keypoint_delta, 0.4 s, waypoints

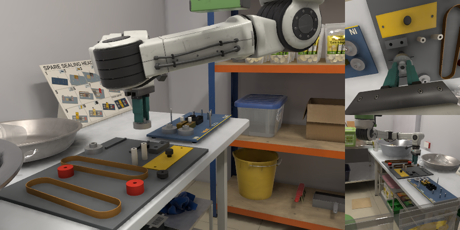R -105 233 982, 0 100 -1, -46 -1 -89, 23. Base. Camera 348, -1 23 97, 100 4 0

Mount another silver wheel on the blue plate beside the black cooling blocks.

R567499631496500492505500509 B500500500
